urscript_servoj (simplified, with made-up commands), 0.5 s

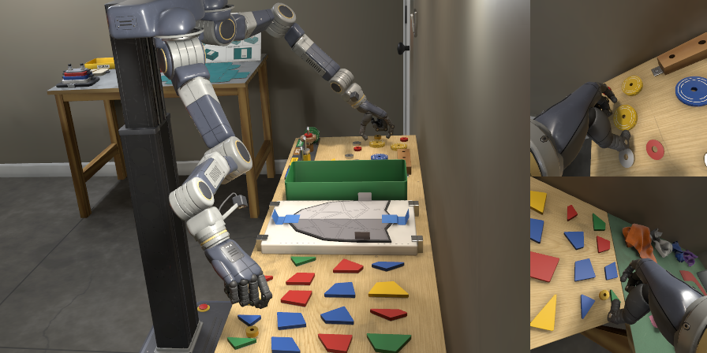R joints 55 45 43 58 2 -73 -59, 299 -718 73, 0 0 -100, 81 -58 0, 24, tips 16 20 106, 17 74 108, 6 44 74, -10 40 66, -22 39 60. L joints 53 82 -135 65 66 -12 55, 575 388 28, 1 -9 -100, -99 -16 0, 41, tips 15 -8 117, 15 -86 118, 6 -43 74, -10 -40 66, -22 -39 59. Torso joints 649. Base. Camera 537 -1763 775, -16 91 -38, 99 14 -8
right: servoj([0.9543, 0.7796, 0.7557, 1.0135, 0.0397, -1.2673, -1.0238])
right: rq_move(191)
right: set_thumb([0.016, 0.020, 0.106])
right: set_index([0.017, 0.074, 0.108])
right: set_middle([0.006, 0.044, 0.074])
right: set_ring([-0.010, 0.040, 0.066])
right: set_little([-0.022, 0.039, 0.060])
left: servoj([0.9305, 1.4393, -2.3498, 1.1419, 1.1551, -0.2152, 0.9615])
left: rq_move(145)
left: set_thumb([0.015, -0.008, 0.117])
left: set_index([0.015, -0.086, 0.118])
left: set_middle([0.006, -0.043, 0.074])
left: set_ring([-0.010, -0.040, 0.066])
left: set_little([-0.022, -0.039, 0.059])
set_torso([0.649])
set_base([0.000, 0.000, 0.0000])

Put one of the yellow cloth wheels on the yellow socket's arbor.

right: servoj([0.9545, 0.7794, 0.7558, 1.0119, 0.0398, -1.2655, -1.0244])
right: set_thumb([0.016, 0.019, 0.107])
right: set_little([-0.021, 0.039, 0.060])
left: servoj([0.9533, 1.3447, -2.2766, 1.0841, 1.1417, -0.2397, 0.8605])
left: rq_move(147)
left: set_little([-0.021, -0.039, 0.059])
set_base([0.000, 0.000, 0.0001])
